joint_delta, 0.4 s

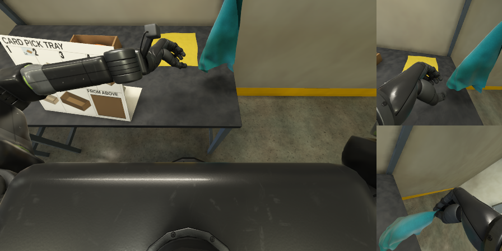R joints 133 10 -116 79 88 -105 105, 530 -132 412, 6 -22 -97, 59 -78 22, 0, tips 13 43 124, 23 51 126, 3 48 126, -13 47 122, -28 49 109. L joints 74 47 -83 128 25 -55 124, 459 21 222, 20 -74 -64, -98 -20 -7, 30, tips 15 -24 124, 21 -69 125, 4 -69 125, -13 -70 121, -28 -72 109. Torso joints 327. Base. Head 0 66. Camera 60 1 574, 39 0 -92, 0 -100 0

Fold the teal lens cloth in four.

R460420480342527430524500t503517493i497486494m501493496r500501500l500501500 L500500500500500500500501t500500500i500500500m500500500r500500500l500500500 B500500500
